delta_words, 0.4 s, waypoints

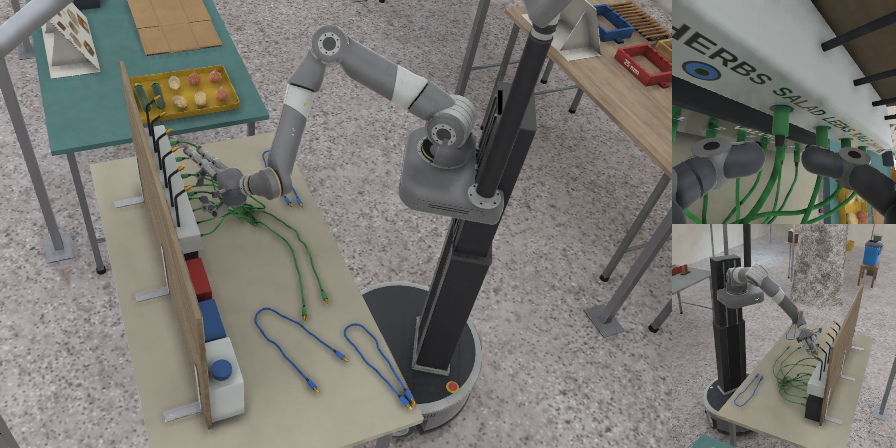R -277 1430 1425, -81 50 30, -24 -76 60, 26, tips 0 -26 158, 30 125 157, 0 23 160, -30 119 162. Base. Camera 2454, 7 73 68, 100 -9 0

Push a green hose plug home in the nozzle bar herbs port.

R right 60 up 17 near 54 tipnear 6 ccw 5 tipright 4 open 1t500500500i500500500m500500500r500502498 B500500500
